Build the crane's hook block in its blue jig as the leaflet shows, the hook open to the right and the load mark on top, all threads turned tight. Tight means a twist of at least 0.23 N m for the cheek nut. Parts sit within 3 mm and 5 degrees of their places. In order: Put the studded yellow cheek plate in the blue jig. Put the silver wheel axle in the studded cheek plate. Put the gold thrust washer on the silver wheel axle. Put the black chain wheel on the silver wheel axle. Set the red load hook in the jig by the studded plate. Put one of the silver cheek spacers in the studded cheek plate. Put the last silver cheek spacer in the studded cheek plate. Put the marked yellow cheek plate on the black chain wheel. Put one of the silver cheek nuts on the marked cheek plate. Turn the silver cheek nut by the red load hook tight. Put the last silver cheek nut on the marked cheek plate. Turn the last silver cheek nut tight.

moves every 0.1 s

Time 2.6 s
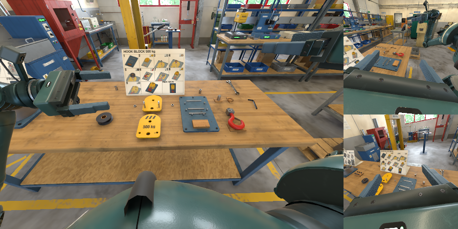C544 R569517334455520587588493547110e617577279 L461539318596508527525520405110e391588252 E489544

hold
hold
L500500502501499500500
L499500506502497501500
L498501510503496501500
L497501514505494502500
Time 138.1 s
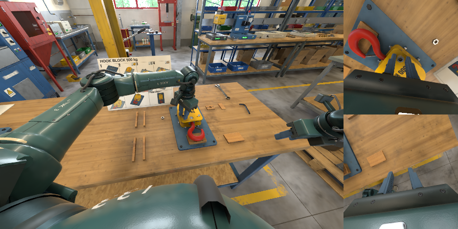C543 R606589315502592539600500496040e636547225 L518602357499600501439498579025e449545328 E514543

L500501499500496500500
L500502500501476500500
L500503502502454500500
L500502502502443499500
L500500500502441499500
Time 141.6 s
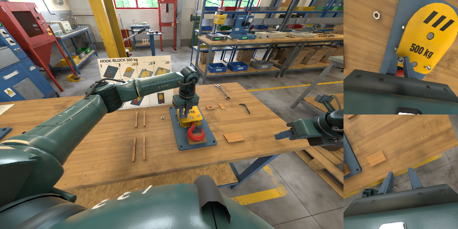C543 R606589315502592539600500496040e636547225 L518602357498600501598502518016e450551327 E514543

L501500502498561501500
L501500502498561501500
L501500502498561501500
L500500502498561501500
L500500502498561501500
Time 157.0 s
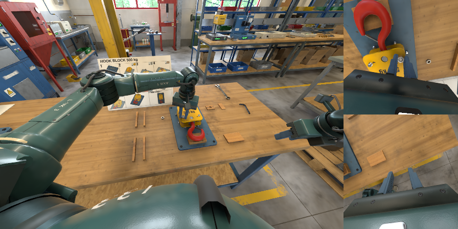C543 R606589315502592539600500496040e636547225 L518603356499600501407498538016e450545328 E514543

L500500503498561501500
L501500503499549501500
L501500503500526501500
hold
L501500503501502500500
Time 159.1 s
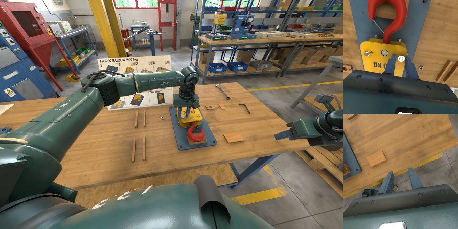C543 R606589315502592539600500496040e636547225 L518603357498600501402498480025e450545328 E514543

L500500500502441499500
L500500500502441499500
L500500500503441499500
L500500500503441499500
L500500499502441499500
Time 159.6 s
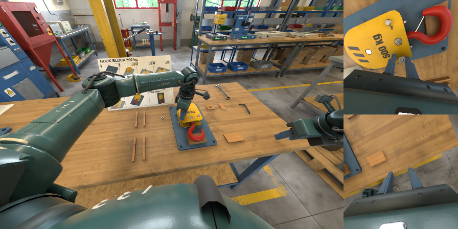C543 R606589315501592539600500496040e636547225 L518603357498600501472501404025e450546328 E514543

L500500500502441499500
L500500500502441499500
L500500500502441499500
L500500500503441499500
L500500500503441499500
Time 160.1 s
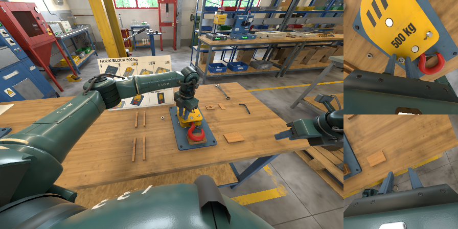C543 R606589315502592539600500496040e636547225 L518603357498600501572502431025e450548327 E514543

L500500500502441499500
L500500500502441499500
L500500500502441499500
L500500500502441499500
L500500500502440499500
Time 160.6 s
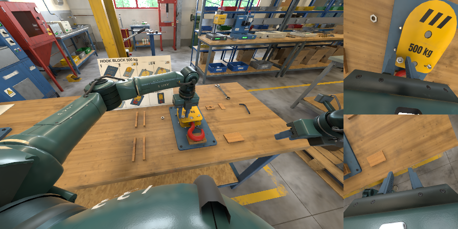C543 R606589315501592539600500496040e636547225 L518603357498600501595501532025e450550327 E514543

L500501499502441499500
L500501499502441499500
L500500500502448499487
L500500500501470500500
L501500501501490500500
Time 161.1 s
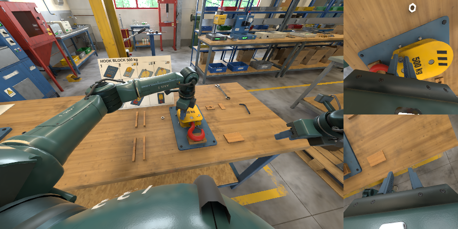C543 R606589315502592539600500496040e636547225 L518603357498600501542500591017e450552327 E514543

hold
L502500502500508500500
L502500502499530500500
L502500502499550500500
L502500502498558500500
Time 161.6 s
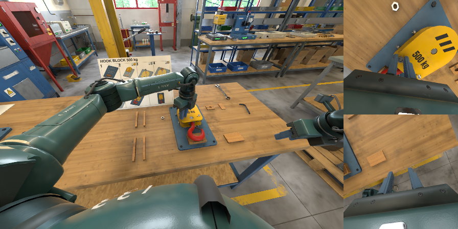C543 R606589315502592539600500496040e636547225 L518603357498600501579501561016e450551327 E514543

L501500501498560501500
L501500501498561501500
L501500501498561501500
L501500501498560501500
L501500501498560501500
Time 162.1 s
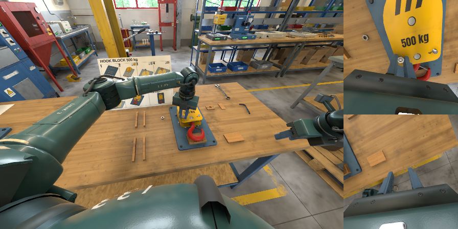C543 R606589315502592539600500496040e636547225 L518603357499600501591502458016e450549327 E514543

L500500501498560501500
L500500501498560501500
L500500502498561502500
L500500502498561502500
L499500502498560501500
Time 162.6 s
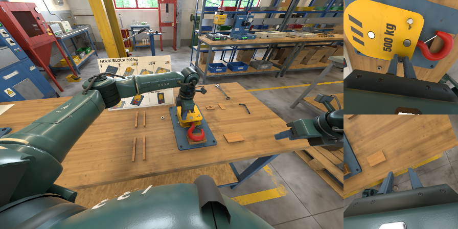C543 R606589315502592539600500496040e636547225 L518603356498600501504501400016e450547328 E514543

L499499502498560501500
L499499503498560501500
L499499503498560501500
L499499503498560501500
L500499503498561501500
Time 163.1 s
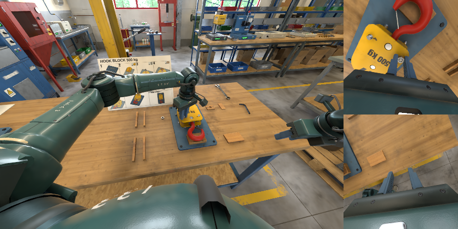C543 R606589315502592539600500496040e636547225 L518603356499600500413499450016e450546328 E514543

L500499504499561501500
L500499504499560501500
L500499504499560501500
L500499504499560501500
L501499504499560501500
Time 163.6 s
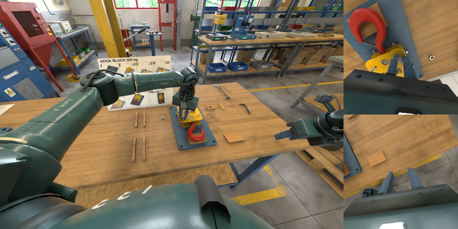C543 R606589315502592539600500496040e636547225 L518603356499600501416499554016e450545328 E514543

L501499504499553501500
L501499504500532501500
hold
hold
L500500500500500500500
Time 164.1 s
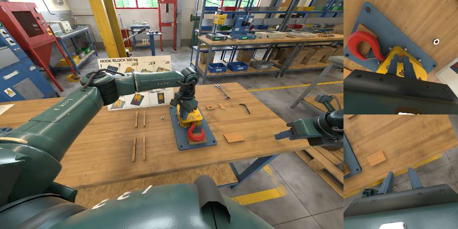C543 R606589315502592539600500496040e636547225 L518603356498600500442499581016e450544328 E514543

hold
hold
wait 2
L500500501500500500510
L500500501500500500509
hold
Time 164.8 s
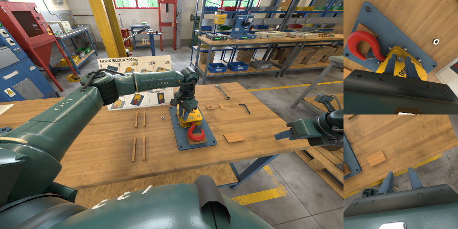C543 R606589315502592539600500496040e636547225 L518603356498600500442499581025e450544328 E514543

hold
L501500500501488500500
L501500502503465499500
L501499502503448499500
L500499501502442499500
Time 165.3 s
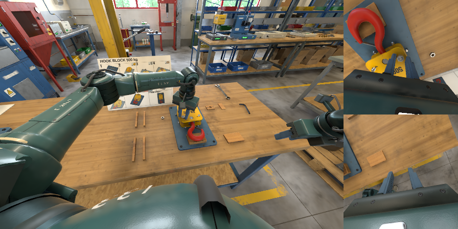C543 R606589315502592539600500496040e636547225 L518603357498600501408498539025e450544328 E514543

L500500500502441499500
L500501500502441499500
L500500500502441499500
L500500500502441499500
L500500500503441499500
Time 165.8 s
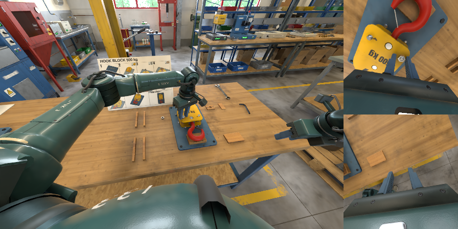C543 R606589315502592539600500496040e636547225 L518603357498600501423499436025e450545328 E514543

L500500500503441499500
L500500500502441499500
L500500500502441498500
L500500500502440499500
L500500500502440499500
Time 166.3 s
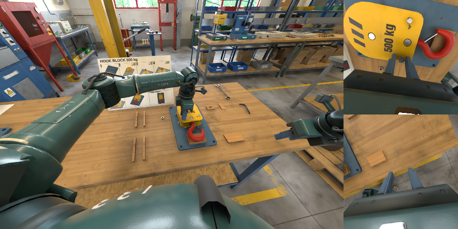C543 R606589315502592539600500496040e636547225 L518603357498600501521501402025e450547327 E514543

L500500500503441499500
L500500500503441499500
L500500500502441499500
L500501500502441499500
L500500500502441499500
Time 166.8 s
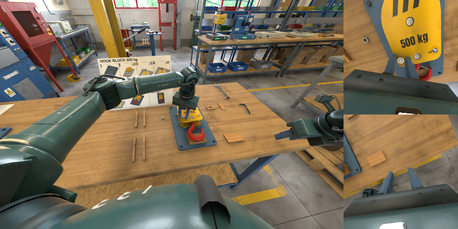C543 R606589315501592539600500496040e636547225 L518603357498600501596502474025e450549327 E514543

L500500500502441499500
L500500500502441499500
L501500499502441499500
L500500499502441499500
L500500500502441499500
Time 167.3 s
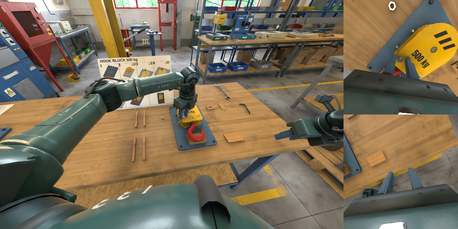C543 R606589315501592539600500496040e636547225 L518603357498600501568500573025e450551327 E514543

L500500501502454499484
L500500500501477500500
hold
hold
hold
hold
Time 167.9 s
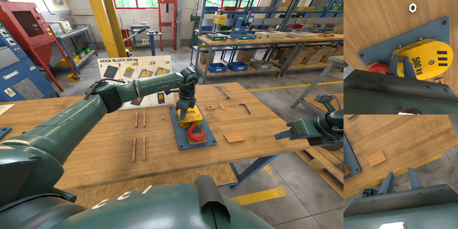C543 R606589315502592539600500496040e636547225 L518603357498600501542500591016e450552327 E514543

L502500502500513500500
L502500502499535500500
L502500502498552500500
L501500502498558501500
L501500501498559501500
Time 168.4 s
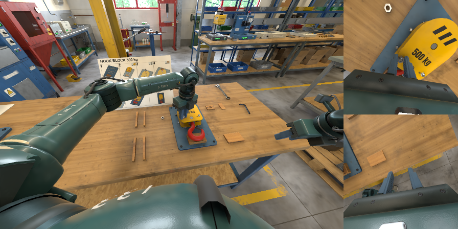C543 R606589315502592539600500496040e636547225 L518603357498600501588501548016e450550327 E514543

L501500501498559501500
L501500501498558501500
L501500501498558501500
L500500501498559502500
L500500501498559502500
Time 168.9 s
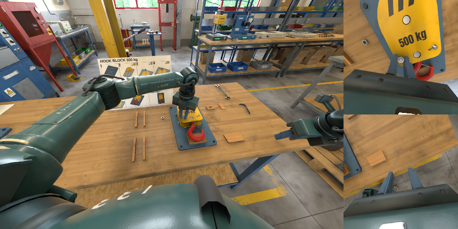C543 R606589315502592539600500496040e636547225 L518603357499600501585502447016e450548327 E514543

L500500502498558502500
L500500502498558501500
L500499502498558501500
L499499502499558501500
L499499502499558501500
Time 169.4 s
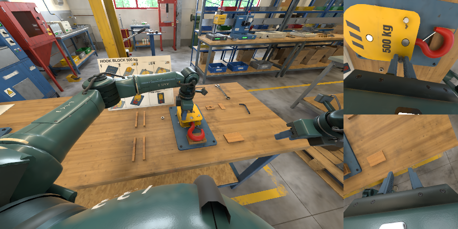C543 R606589315501592539600500496040e636547225 L518603356499600501495501400016e450547328 E514543

L499499503498558501500
L499499503498558501500
L499499503498558501500
L499499503499558501500
L500499504499558502500
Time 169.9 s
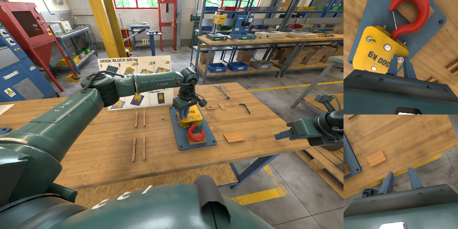C543 R606589315502592539600500496040e636547225 L518603356499600501416499446016e449546328 E514543

L500499504499545502500
L500499504500523501500
hold
hold
L500499504500514501500
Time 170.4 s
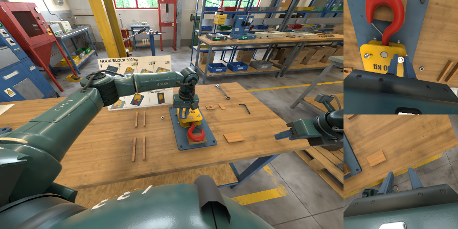C543 R606589315502592539600500496040e636547225 L518603356499600501400499495016e450545328 E514543

L500499504500527501500
L501499504500532501500
L501499504500532501500
L501499503500530501500
L501499503500527500500
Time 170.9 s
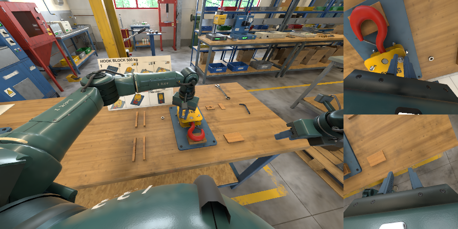C543 R606589315502592539600500496040e636547225 L518603356498600500410498544016e450545328 E514543

L501499503500524500500
L501499503500522501500
L501499503500518501500
L501499503501514500500
L501499503501509500500
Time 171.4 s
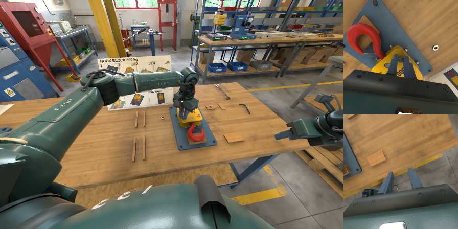C543 R606589315502592539600500496040e636547225 L518603356498600500430499571016e450544328 E514543

hold
L501499503501503500500
hold
L500500500500500500500
hold
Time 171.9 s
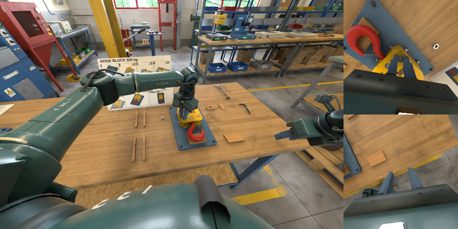C543 R606589315502592539600500496040e636547225 L518603356498600500431499573016e450544328 E514543

hold
hold
L500500500500500500510
L500500500500500500509
hold
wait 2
